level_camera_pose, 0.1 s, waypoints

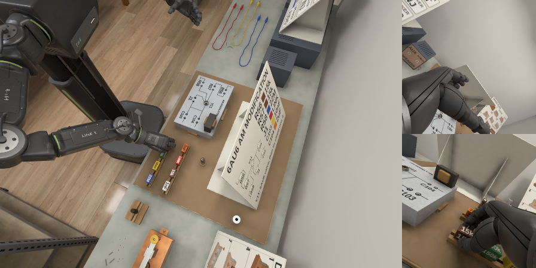R -144 777 319, 30 94 18, 90 -21 -39, 16, tips 13 22 105, 20 49 106, 5 52 105, -9 33 56, -18 32 50. L -68 493 680, -6 -12 -99, -98 -18 8, 81, tips 13 10 103, 18 -89 104, 3 -89 105, -11 -90 102, -24 -88 86. Base. Camera 820, -2 91 41, 100 2 0
R464694330530594518590479461016t500500500i500500500m500500500r500500500l500500500 L483623420494488401402482508081t500500500i500500500m500500500r500500500l500500500 B500500500

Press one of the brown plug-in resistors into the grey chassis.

R464694330530593519590479461014i500501499m500497500
